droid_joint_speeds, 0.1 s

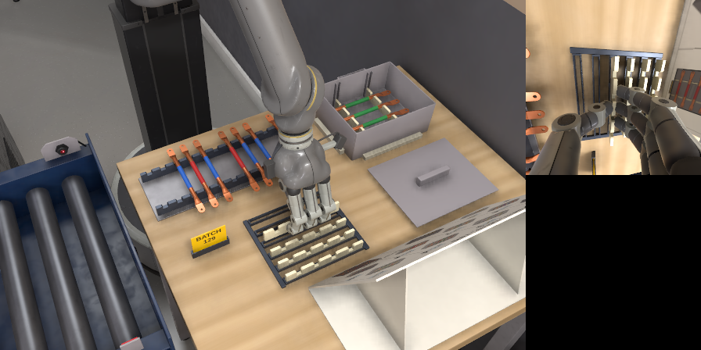R joints 9 53 13 93 -33 29 15, 706 2 885, 21 -1 -98, 98 -3 21, 0, tips 0 -12 175, 30 12 178, 0 12 177, -30 12 178. Torso joints 862. Base. Camera 1222 -352 1714, -58 30 -75, 47 88 -1

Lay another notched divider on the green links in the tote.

[-0.64, -0.43, -0.40, 0.30, 0.19, 0.23, 0.93, 1.00, 0.000, 0.000, 0.000, 0.000, 0.000, 0.000, 0.000, 0.000, 0.000, 0.000, 0.000, 0.000, 0.000, 0.000, 0.000, 0.00]
